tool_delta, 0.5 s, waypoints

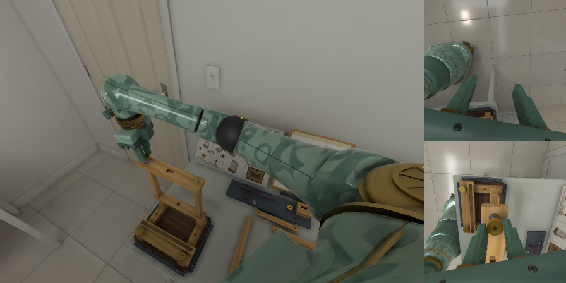R -215 396 378, 1 100 -1, 18 1 98, 24. L -515 398 -47, 1 100 -1, -71 1 70, 54. Base. Head -35 42. Camera 766, 0 67 74, 100 0 0

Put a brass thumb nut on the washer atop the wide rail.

R504499501500501500476 L500500500 B500500500 E500500
